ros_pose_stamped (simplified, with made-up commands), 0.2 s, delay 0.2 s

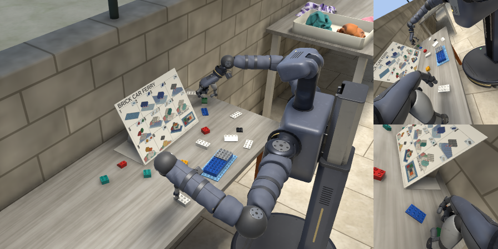R 589 -340 61, 1 2 -100, 81 59 2, 22, tips 16 21 107, 17 73 108, 7 44 74, -10 40 66, -21 39 60. L 358 420 164, 0 0 -100, -18 98 0, 76, tips 15 -1 124, 24 -93 125, 6 -93 125, -10 -40 66, -21 -39 60. Base. Camera -128 1362 1177, 36 -74 -57, -90 -44 0
right_pose: {position: {x: 0.5888, y: -0.3397, z: 0.0612}, orientation: {x: 0.455, y: 0.890, z: 0.011, w: 0.001}}
right_gripper: {position: 0.0225}
right_thumb: {thumb_x: 0.0161, thumb_y: 0.0207, thumb_z: 0.1066}
right_index: {index_x: 0.0166, index_y: 0.0726, index_z: 0.1078}
right_middle: {middle_x: 0.0066, middle_y: 0.0438, middle_z: 0.0742}
right_ring: {ring_x: -0.0095, ring_y: 0.0397, ring_z: 0.0658}
right_little: {little_x: -0.0215, little_y: 0.0389, little_z: 0.0596}
left_pose: {position: {x: 0.3578, y: 0.4202, z: 0.1635}, orientation: {x: 0.088, y: -0.996, z: -0.001, w: 0.002}}
left_gripper: {position: 0.0763}
left_thumb: {thumb_x: 0.0150, thumb_y: -0.0013, thumb_z: 0.1240}
left_index: {index_x: 0.0237, index_y: -0.0925, index_z: 0.1251}
left_middle: {middle_x: 0.0063, middle_y: -0.0927, middle_z: 0.1252}
left_ring: {ring_x: -0.0098, ring_y: -0.0403, ring_z: 0.0663}
left_little: {little_x: -0.0210, little_y: -0.0392, little_z: 0.0596}
base: {forward: 0.0000, left: 0.0000, turn_left: 0.000}

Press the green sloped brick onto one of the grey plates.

right_pose: {position: {x: 0.6208, y: -0.3898, z: 0.0611}, orientation: {x: 0.548, y: 0.836, z: 0.008, w: 0.006}}
right_thumb: {thumb_x: 0.0162, thumb_y: 0.0206, thumb_z: 0.1070}
right_index: {index_x: 0.0168, index_y: 0.0727, index_z: 0.1077}
right_middle: {middle_x: 0.0066, middle_y: 0.0430, middle_z: 0.0735}
right_ring: {ring_x: -0.0104, ring_y: 0.0397, ring_z: 0.0651}
right_little: {little_x: -0.0211, little_y: 0.0392, little_z: 0.0589}
left_pose: {position: {x: 0.3579, y: 0.4203, z: 0.1632}, orientation: {x: 0.088, y: -0.996, z: -0.001, w: 0.002}}
left_gripper: {position: 0.0761}
left_thumb: {thumb_x: 0.0148, thumb_y: -0.0007, thumb_z: 0.1238}
left_index: {index_x: 0.0237, index_y: -0.0930, index_z: 0.1251}
left_middle: {middle_x: 0.0063, middle_y: -0.0926, middle_z: 0.1253}
left_ring: {ring_x: -0.0100, ring_y: -0.0400, ring_z: 0.0654}
left_little: {little_x: -0.0216, little_y: -0.0393, little_z: 0.0591}
